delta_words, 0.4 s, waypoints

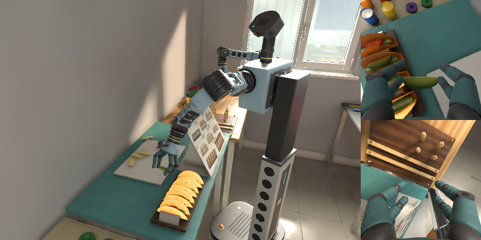R 288 481 1675, 0 100 0, 100 0 8, 53, tips 19 -35 131, 19 35 131, -19 35 131, -19 -35 131. L -76 674 920, -36 85 -38, -73 0 68, 59, tips 19 38 131, 19 -38 131, -19 -44 131, -19 43 131. Base. Camera 1629, 0 42 91, 100 -1 0

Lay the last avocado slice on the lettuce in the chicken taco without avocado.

R right 0 tipaway 0 open 1t500500500i500500500m500500500r500500500 L right 88 down 2 near 58 tipnear 2 ccw 22 open 1t500501500i500500500m500504500r500497500 B500500500
